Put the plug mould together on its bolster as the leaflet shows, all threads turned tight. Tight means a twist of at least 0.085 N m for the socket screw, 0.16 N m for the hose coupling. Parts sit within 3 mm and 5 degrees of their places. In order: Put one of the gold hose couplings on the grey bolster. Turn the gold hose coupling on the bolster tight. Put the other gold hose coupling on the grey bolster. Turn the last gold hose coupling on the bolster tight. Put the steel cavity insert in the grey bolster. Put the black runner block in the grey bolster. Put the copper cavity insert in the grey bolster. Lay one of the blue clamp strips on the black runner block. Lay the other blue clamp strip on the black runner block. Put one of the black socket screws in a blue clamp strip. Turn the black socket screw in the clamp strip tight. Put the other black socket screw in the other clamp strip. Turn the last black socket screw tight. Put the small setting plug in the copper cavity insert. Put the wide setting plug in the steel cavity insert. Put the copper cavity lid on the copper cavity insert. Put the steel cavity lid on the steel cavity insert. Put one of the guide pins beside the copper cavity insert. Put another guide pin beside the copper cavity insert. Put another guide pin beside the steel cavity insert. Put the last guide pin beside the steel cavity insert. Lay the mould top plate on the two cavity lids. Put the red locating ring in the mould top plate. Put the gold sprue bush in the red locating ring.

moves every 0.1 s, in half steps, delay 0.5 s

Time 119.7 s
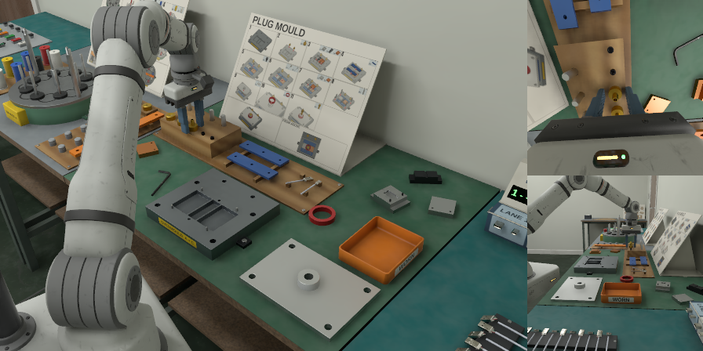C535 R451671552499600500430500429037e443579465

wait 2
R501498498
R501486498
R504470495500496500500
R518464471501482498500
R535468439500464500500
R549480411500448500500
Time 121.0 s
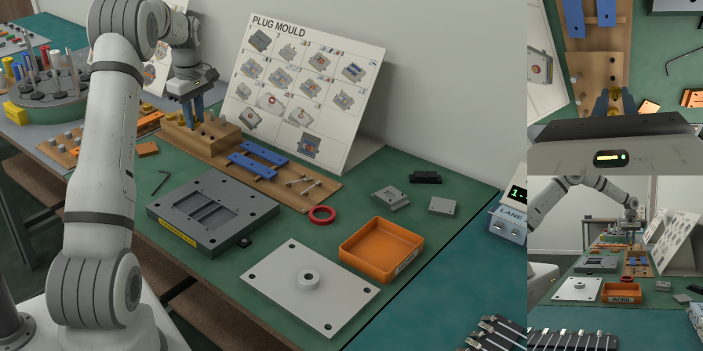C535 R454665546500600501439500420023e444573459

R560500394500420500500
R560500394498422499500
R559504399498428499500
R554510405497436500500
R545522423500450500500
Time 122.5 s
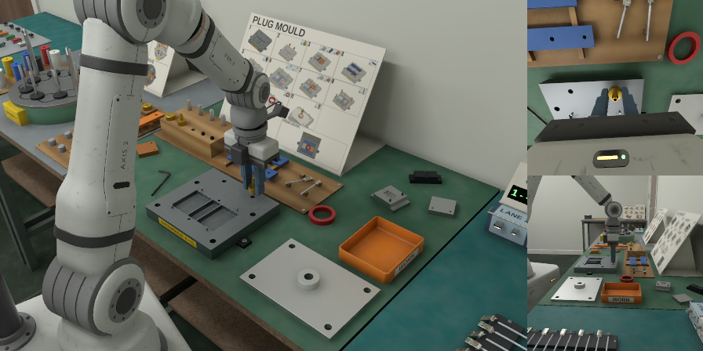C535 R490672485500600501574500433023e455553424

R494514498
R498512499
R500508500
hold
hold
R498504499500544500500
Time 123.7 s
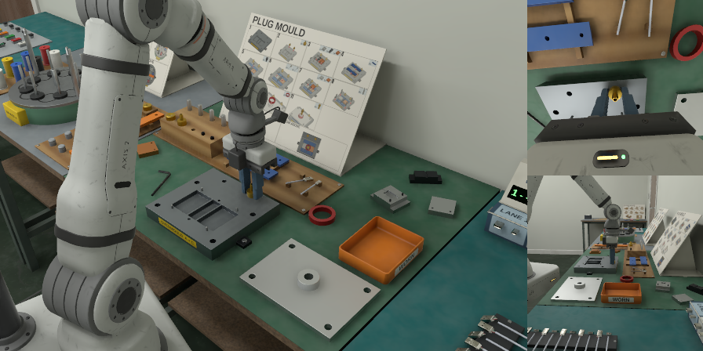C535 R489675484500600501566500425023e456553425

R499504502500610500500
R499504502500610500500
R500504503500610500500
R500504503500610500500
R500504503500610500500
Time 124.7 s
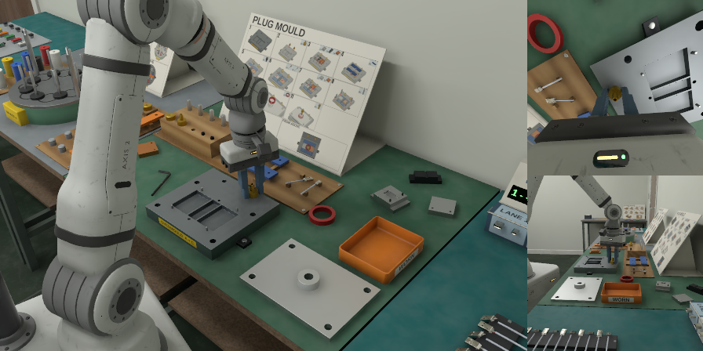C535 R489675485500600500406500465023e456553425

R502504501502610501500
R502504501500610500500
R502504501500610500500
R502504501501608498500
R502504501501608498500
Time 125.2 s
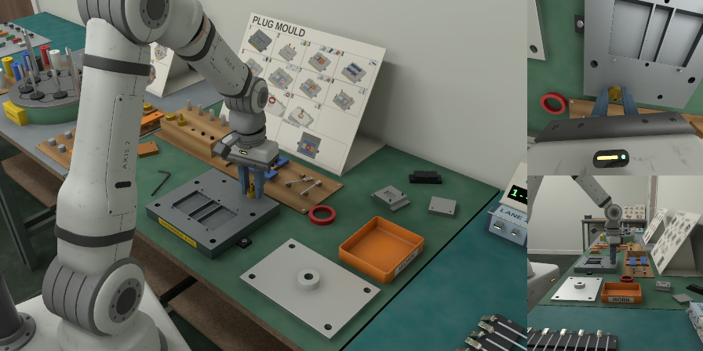C535 R489675485500600500419500558023e456553425

R500504500500610500500
R500504500500610500500
R500504500500610500500
R500504500500610500500
R500504500501610498500
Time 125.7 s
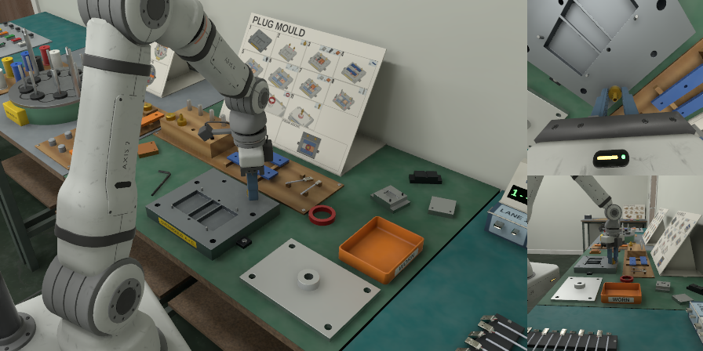C535 R489675485500600500502500600023e456553425

R500504500501610498500
R498504499500610500500
R498504499500602500500
R498504499500566500500
R500504500500528500500
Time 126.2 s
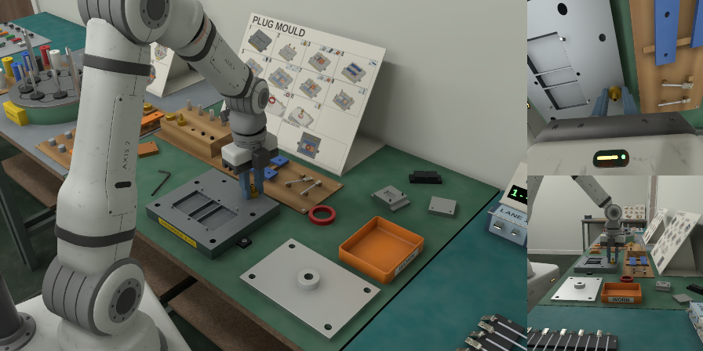C535 R489675484500600500584500554023e456553425

hold
hold
R500504500500500500510
hold
hold
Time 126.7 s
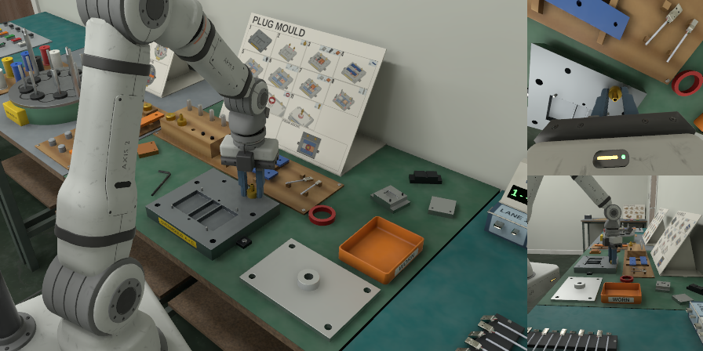C535 R489675484500600501596500473023e456553425

hold
R500498500500492500500
R500500500500456500500
R500500503500416500500
R500500503500392500500
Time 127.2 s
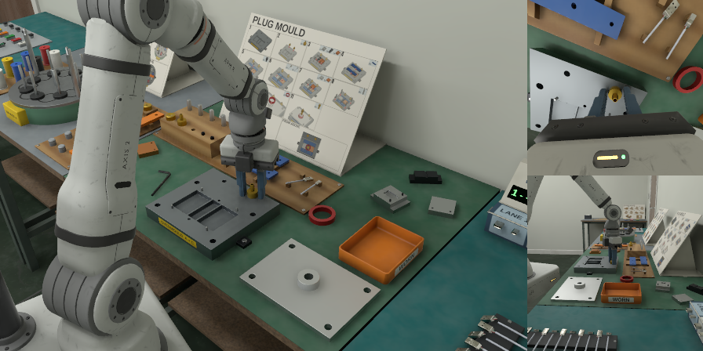C535 R489676484500600501595500470033e456553425

R500498503500388500500
R500498500500388500500
R500500500500388500500
R498500499500388500500
R498500499500388500500
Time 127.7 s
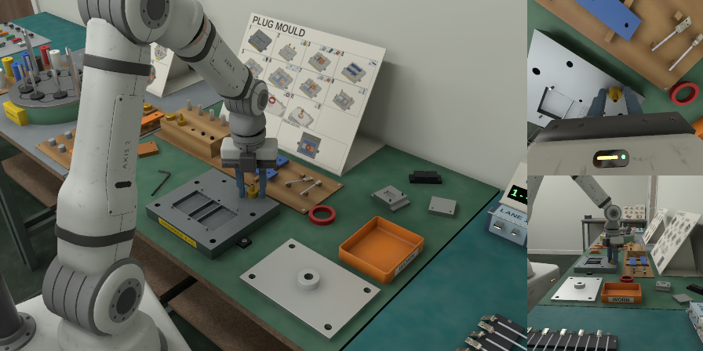C535 R489676485500600501600500500033e456553425

R500500500500388500500
R500500500500388500500
R500500500500388500500
R500498500500386500500
R500500500498386499500
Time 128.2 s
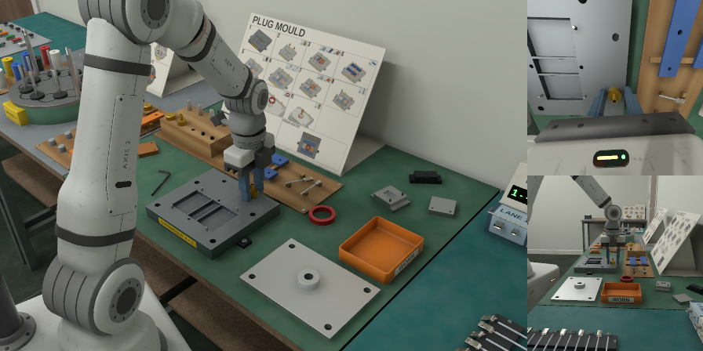C535 R489675485500600501554499584033e456553425

R500500500498388499500
R500500500500388500500
R501498498500388500500
R501500498500388500500
R498500499500388500500
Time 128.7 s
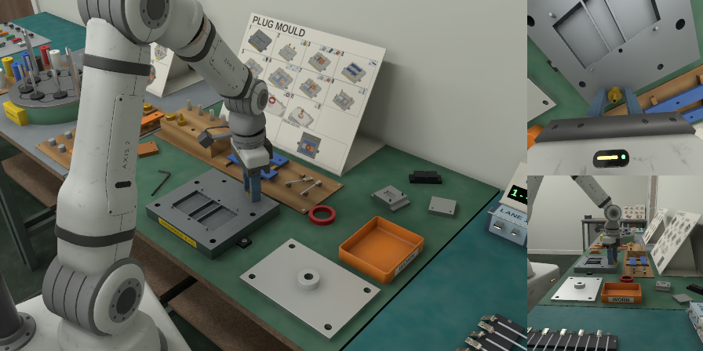C535 R489675485500600501457499590033e456553425

R500500500500388500500
R500498500500388500500
R500498500498388499500
R500500500498388499500
R500500500500388500500
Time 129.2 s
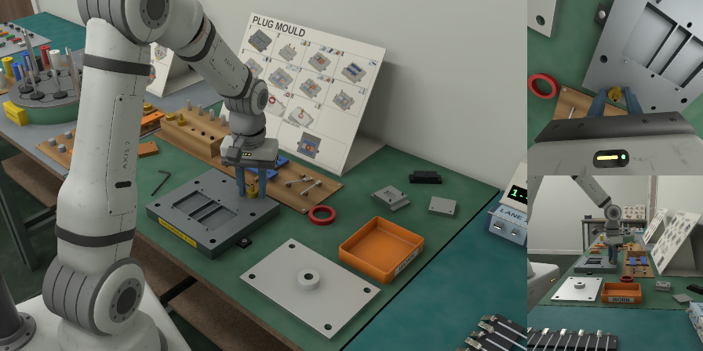C535 R489675485500600501401500511033e456553425

R500500500500388500500
R500500500500388500500
R500500500500394500500
R500500500500432500500
R500498500500474500500
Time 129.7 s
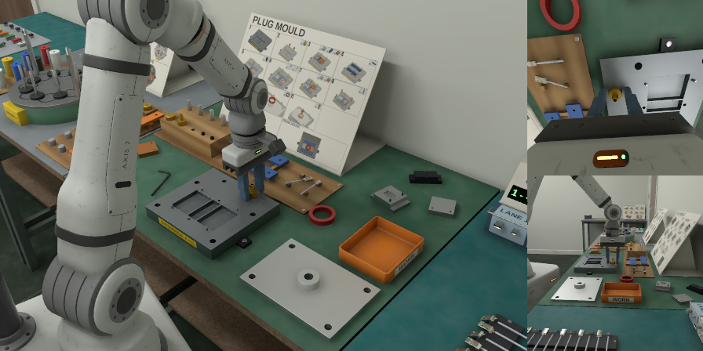C535 R489675485500600500437501422033e456553425

hold
R500500500500500500500
R500500500500500500467
hold
hold
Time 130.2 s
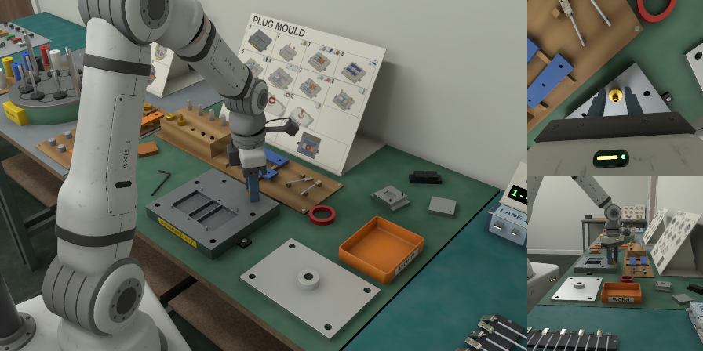C535 R489675485500600501521501402033e456553425

hold
R500500500
hold
R500500500500508500500
R500500500500546500500
R500500500500586500500
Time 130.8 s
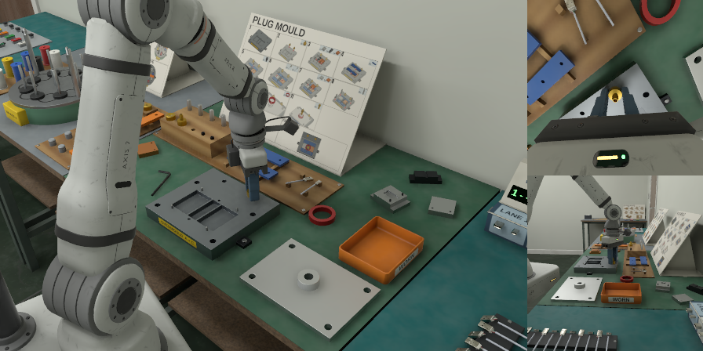C535 R489675485500600500523500403024e456553425

R500500500500608500500
R500500500500612500500
R499500502500612500500
R499500502500612500500
R499500502501612498500
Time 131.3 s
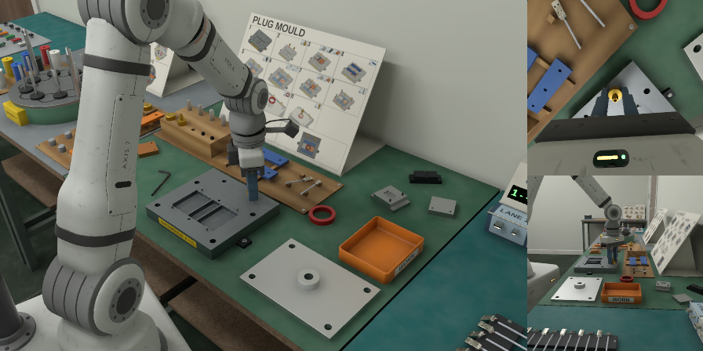C535 R489675485500600500502500400023e456553425

R499500502501612498500
R499500502500612500500
R499500502500612500500
R499500502501614498500
R499500502501614498500
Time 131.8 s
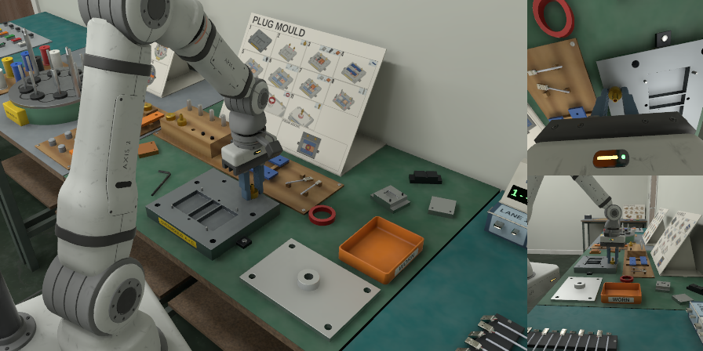C535 R489675485500600500417500445023e456553425

R499500502501612498500
R499500502500612500500
R499500502500612500500
R499500502500612500500
R499500502501612498500
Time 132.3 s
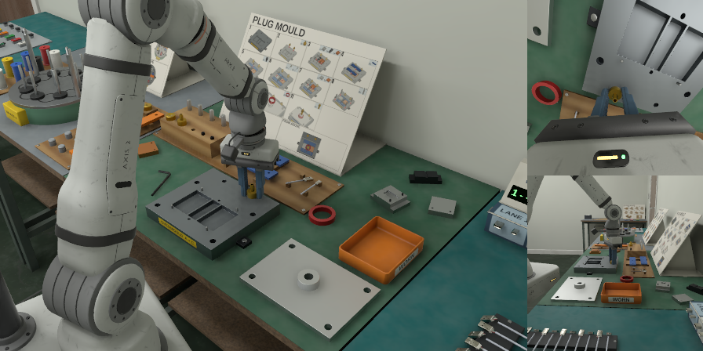C535 R489675485500600500409500541023e456553425

R499500502501614498500
R499500502500614500500
R499500502502612501500
R499500502503612500500
R500500500500612500500
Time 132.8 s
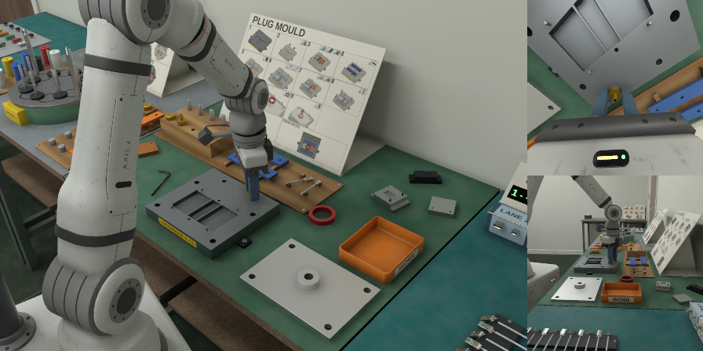C535 R489675485500600500486500599023e456553425

R500500500500612500500
R500500500501612498500
R500500500501612498500
R500500500500606500500
R500500500500568500500
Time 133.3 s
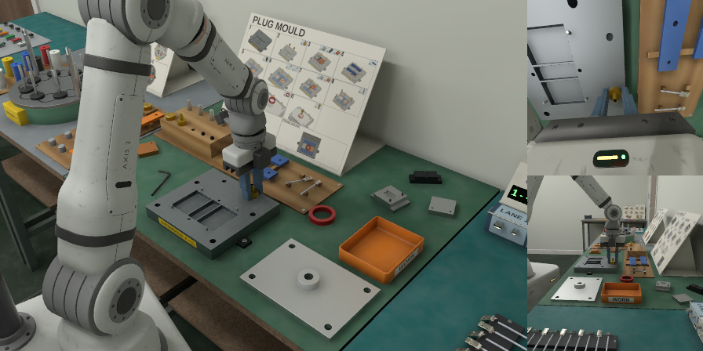C535 R489675485500600500577500564023e456553425

R500500500500528500500
hold
hold
R500500500500498500510
hold
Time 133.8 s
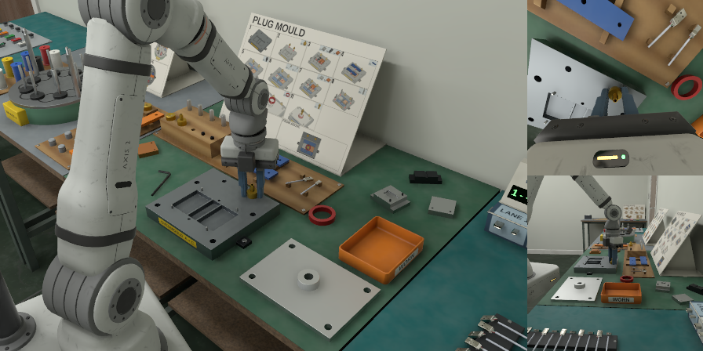C535 R489675485500600501596500471023e456553425

hold
hold
hold
hold
R500500500500494500500
R500500500500456500500
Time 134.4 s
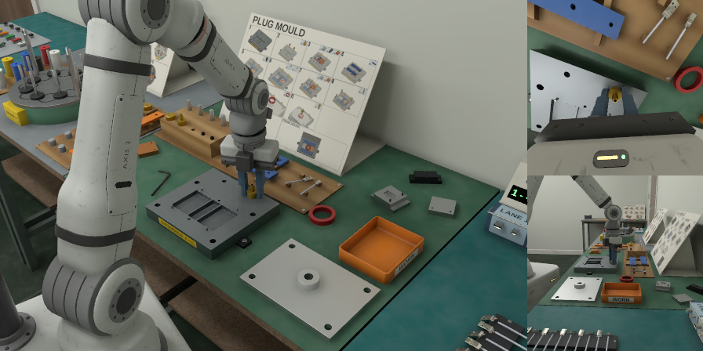C535 R489675485500600500595501469023e456553425

R500500500500414500500
R500500500500392500500
R500500500500388500500
R500498500500388500500
R500498500500388500500
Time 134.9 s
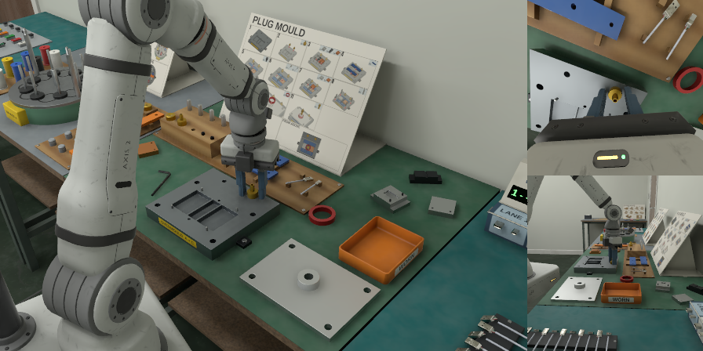C535 R489675485500600500596501471033e456553425

R500500500500386500500
R499500502500386500500
R499500502500388500500
R500500500500388500500
R500500500500388500500
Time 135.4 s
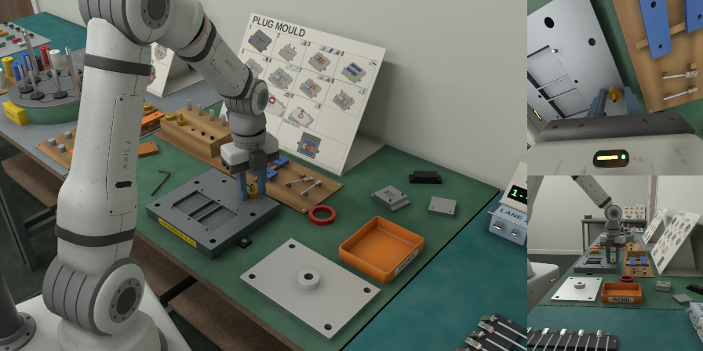C535 R489675485500600500583500556033e456553425

R500500500500388500500
R500498500500388500500
R500500500500386500500
R500500500500386500500
R498500499498388499500
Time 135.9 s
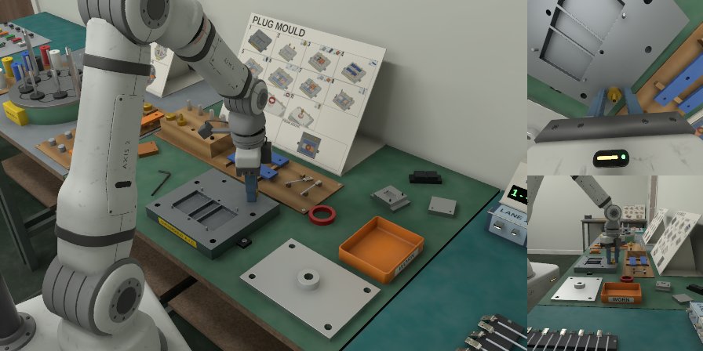C535 R489675485500600501496499600033e456553425

R500498497498388499500
R500500500500388500500
R500500500499388502500
R500500500500388500500
R500500500500386500500
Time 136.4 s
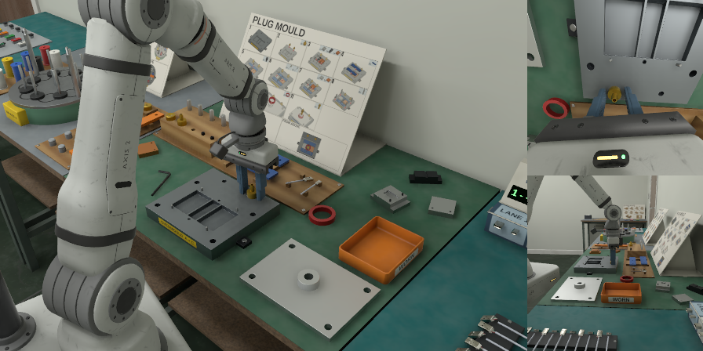C535 R489676485500600501413499549033e456553425

R501500498500386500500
R500500500500388500500
R500498500500388500500
R500498500500388500500
R500500500500394500500
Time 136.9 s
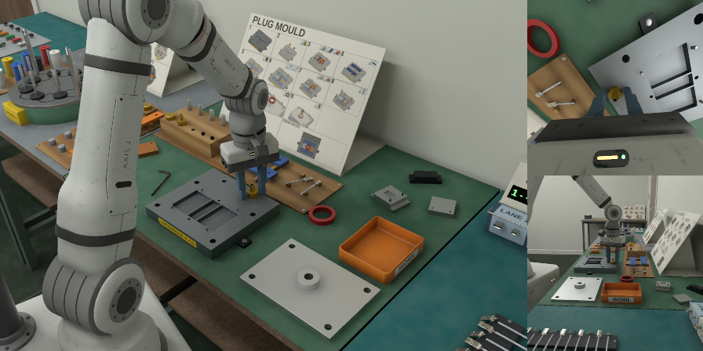C535 R489675485500600501412500453033e456553425

R500500500500432500500
hold
R500500500500496500500
hold
hold
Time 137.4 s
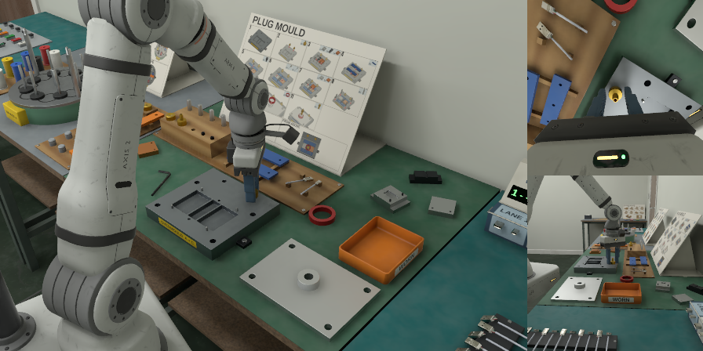C535 R489675485500600501494500400033e456553425

R500500500500500500467
hold
hold
hold
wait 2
R500498500500508500500
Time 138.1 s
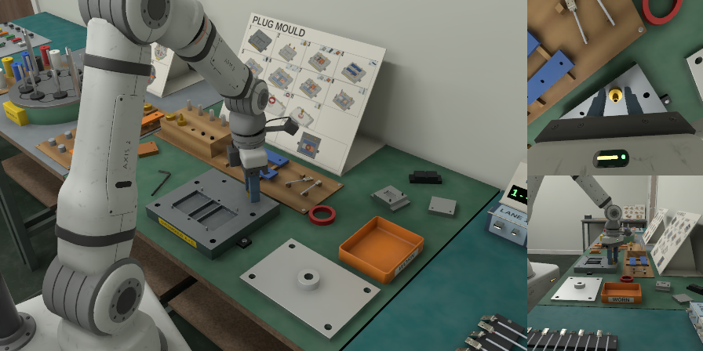C535 R489676485500600500524500403033e456553426

R500498500501546498500
R500498500501586498500
R500498500500608500500
R499498502502612501500
R499498502500612500500
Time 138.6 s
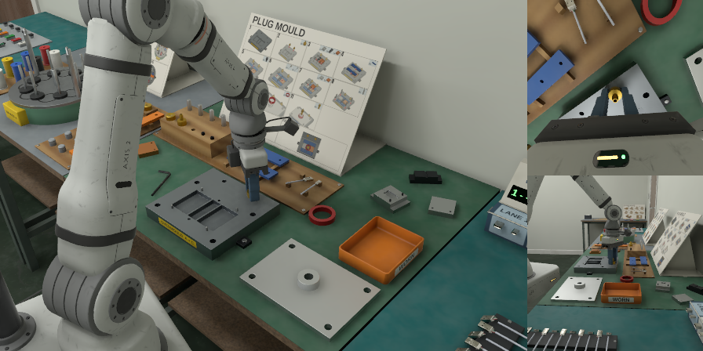C535 R489676485500600500524500403024e456553426

R499498502500612500500
R499498502500612500500
R499498502500614500500
R499498502501614498500
R499498502501612498500
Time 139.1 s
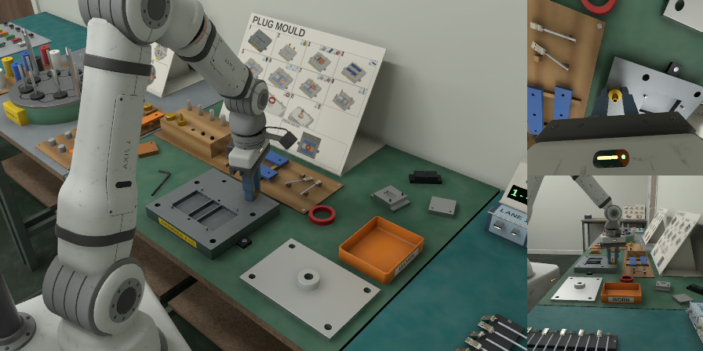C535 R489676485500600501446500416024e456553426

R499498502501612498500
R499500502502612501500
R499500502500612500500
R499500502500612500500
R499500502501614498500
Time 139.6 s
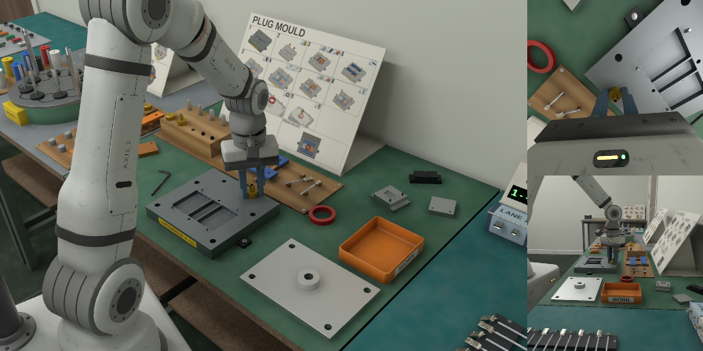C535 R489676485500600500400500491024e456553426

R499500502501614498500
R499500502500612500500
R499500502502612501500
R499500502503612500500
R499498502500614500500
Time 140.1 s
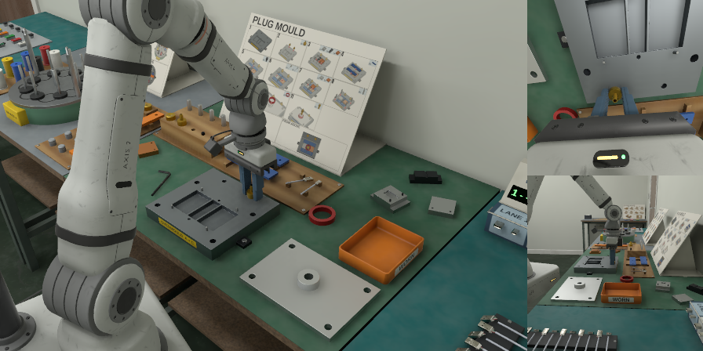C535 R489676485500600500439500579024e456553426

R500500500500614500500
R500500500501612498500
R500500500501612498500
R500500500501612498500
R500500500501612498500
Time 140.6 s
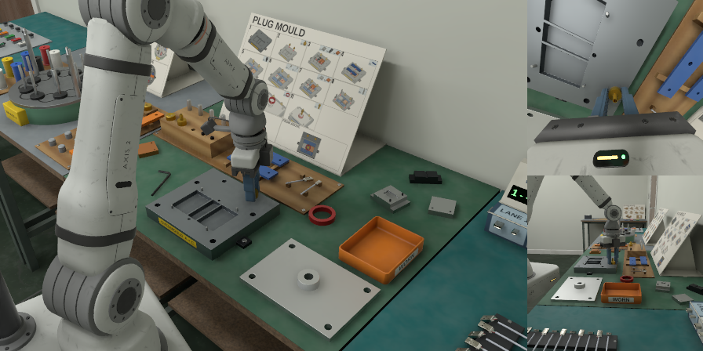C535 R489676485500600500535500594024e456553426

R500500500500606500500
R500500500500568500500
R500498500501528498500
hold
R500498500500500500500
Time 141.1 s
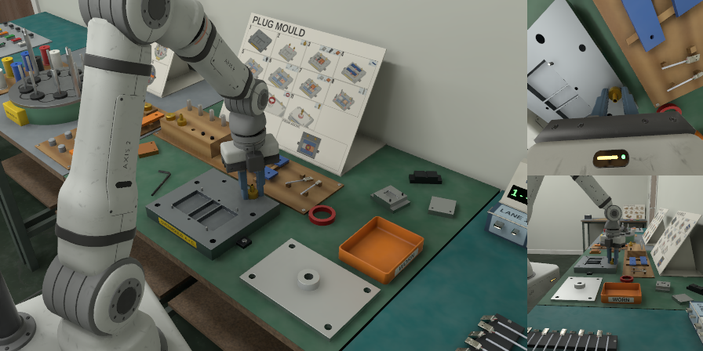C535 R489676485500600500598500520024e456553426

hold
hold
hold
hold
hold
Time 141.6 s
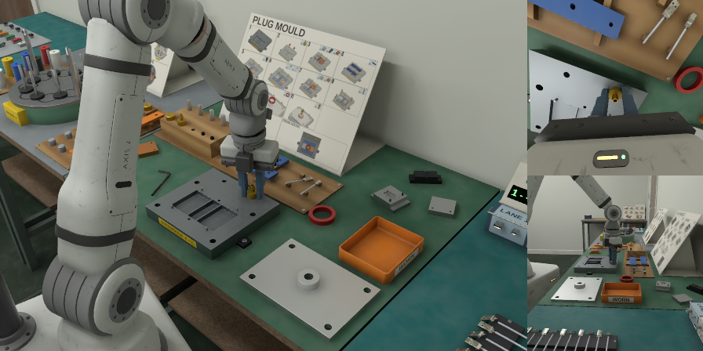C535 R489676485500600501595500469023e456553425

hold
hold
R500496500500500500510
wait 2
R500500500
R500502500500476500500
R500500500500432500500
R500500500500400500500
R500500500500390500500
R500500500500388500500
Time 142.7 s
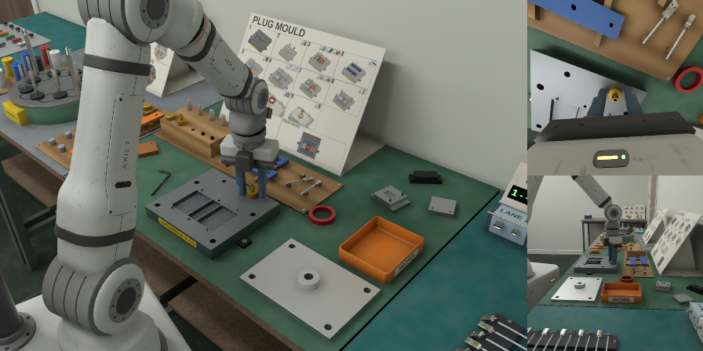C535 R489675485500600501595500469033e456553425

R500500500500388500500
R500500500500388500500
R500500500500388500500
R498498499500386500500
R498498499500386500500
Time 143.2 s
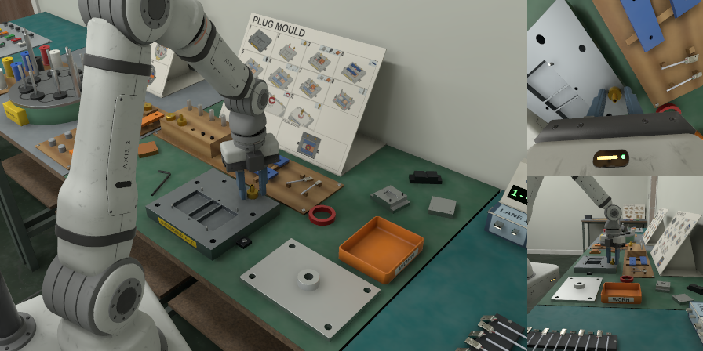C535 R489676485500600501592500539033e456553425

R500500500500388500500
R500500500500388500500
R500500500500388500500
R500500500498388499500
R500500500498388499500
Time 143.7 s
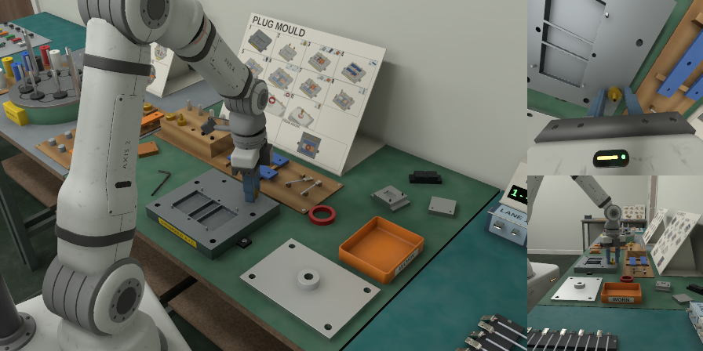C535 R489675485500600501516499599033e456553425

R500500500500388500500
R500498500500388500500
R500500500500386500500
R500500500500386500500
R500500500500388500500
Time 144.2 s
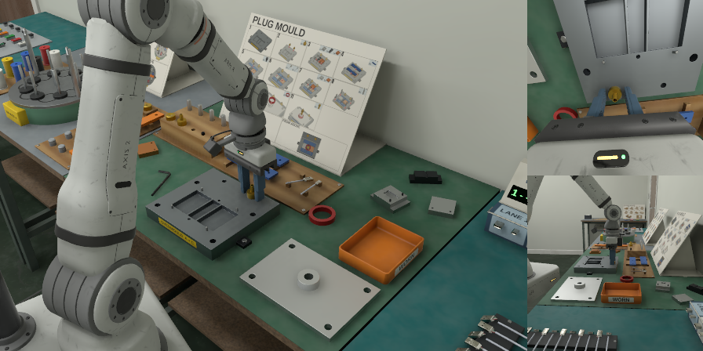C535 R489675485500600501425500566033e456553425

R500498500500388500500
R500500500498388499500
R500500500498388499500
R498500499500388500500
R500498500500388500500
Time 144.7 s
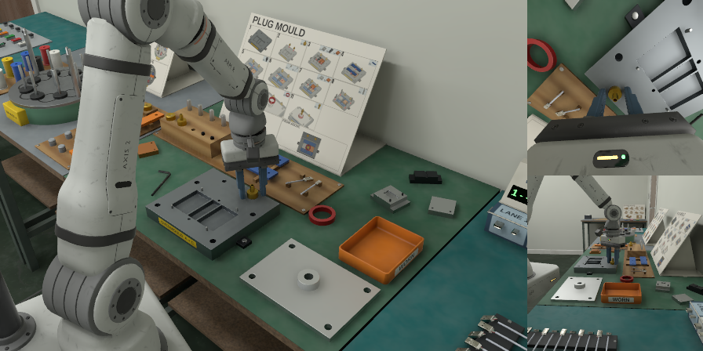C535 R489675485500600501404500471033e456553425

R501500498500388500500
R500500500500412500500
R500500500500454500500
hold
hold
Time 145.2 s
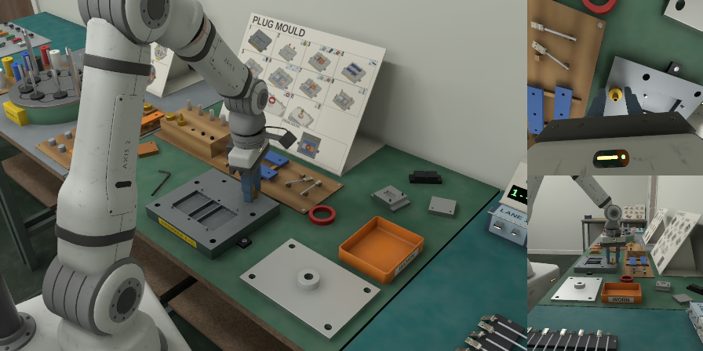C535 R489675485500600501473501404033e456553425

hold
hold
R500500500500500500467
hold
hold
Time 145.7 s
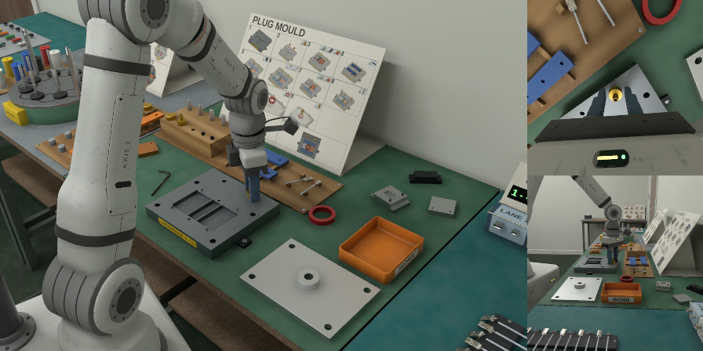C535 R489675485500600501524501403033e456553425

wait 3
R500500500500508500500
R500500500500544500500
R500500500500586500500
R499500502500608500500
R499500502500612500500
